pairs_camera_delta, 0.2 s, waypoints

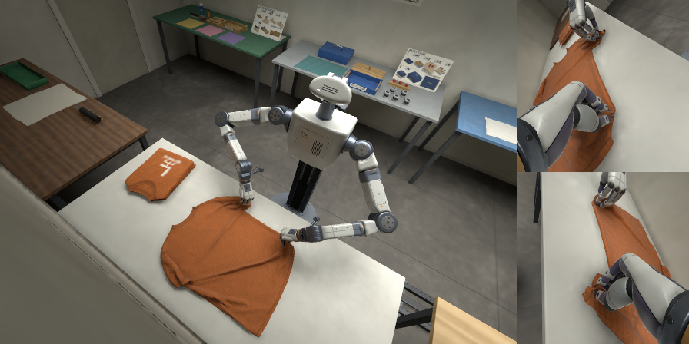R -62 174 1358, -15 66 74, 31 74 -59, 1, tips 15 29 123, 21 45 124, 4 46 125, -12 47 122, -27 49 110. L 149 359 1227, -11 69 72, 86 43 -28, 0, tips 14 -36 125, 21 -50 126, 4 -51 126, -13 -48 122, -28 -49 109. Base. Camera 1183, 7 -63 -77

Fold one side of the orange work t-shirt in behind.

R: position x=+7 y=-15 z=-5 rotation rx=+1.0 ry=-2.5 rz=-3.8 grip=-1 thumb thumb_x=+5 thumb_y=+35 thumb_z=-15 index index_x=-3 index_y=-18 index_z=-10 middle middle_x=+1 middle_y=-10 middle_z=-6 ring ring_x=+0 ring_y=+0 ring_z=+0 little little_x=+0 little_y=+0 little_z=+0 | L: position x=+6 y=-12 z=-6 rotation rx=+0.1 ry=+0.0 rz=+0.0 thumb thumb_x=+6 thumb_y=-42 thumb_z=-23 index index_x=-3 index_y=+24 index_z=-12 middle middle_x=+2 middle_y=+13 middle_z=-7 ring ring_x=+0 ring_y=+0 ring_z=-1 little little_x=+0 little_y=+0 little_z=+0 | base forward=+0 left=+0 turn_left=+0.0
